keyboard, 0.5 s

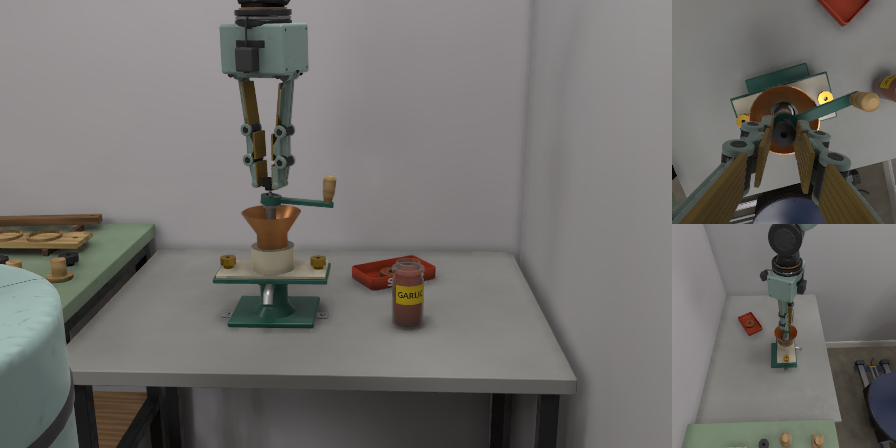R -114 256 1227, 0 100 0, 89 0 -46, 26. Base. Camera 512, 0 27 96, 100 1 0

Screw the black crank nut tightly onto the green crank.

> f9 x26
